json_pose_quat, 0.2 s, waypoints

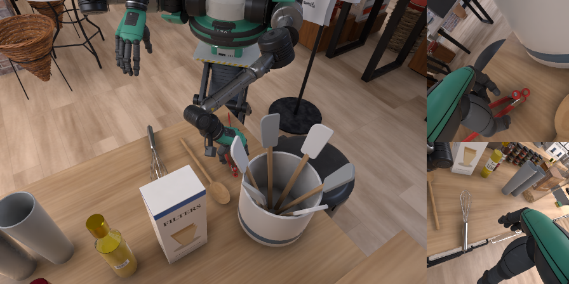R 449 -174 261, 0 0 -100, 100 0 0, 96, tips 15 -12 123, 21 106 124, 4 106 125, -13 107 122, -28 104 102. L 574 140 29, -1 0 -100, 40 -91 0, 24, tips 15 -20 124, 15 -74 125, 6 -44 74, -10 -40 66, -22 -39 60. Camera 1118 206 749, -63 -15 -76, -24 97 0
{"right": {"position": [0.449, -0.174, 0.261], "rotation": [0.000, -0.707, -0.707, 0.000], "gripper": 0.096, "thumb": [0.015, -0.012, 0.123], "index": [0.021, 0.106, 0.124], "middle": [0.004, 0.106, 0.125], "ring": [-0.013, 0.107, 0.122], "little": [-0.028, 0.104, 0.102]}, "left": {"position": [0.574, 0.140, 0.029], "rotation": [0.000, 0.978, 0.206, -0.006], "gripper": 0.024, "thumb": [0.015, -0.020, 0.124], "index": [0.015, -0.074, 0.125], "middle": [0.006, -0.044, 0.074], "ring": [-0.010, -0.040, 0.066], "little": [-0.022, -0.039, 0.060]}}

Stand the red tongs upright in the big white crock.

{"left": {"position": [0.573, 0.140, 0.021], "rotation": [0.001, 0.978, 0.207, -0.005], "thumb": [0.014, -0.020, 0.124], "middle": [0.006, -0.044, 0.075]}}
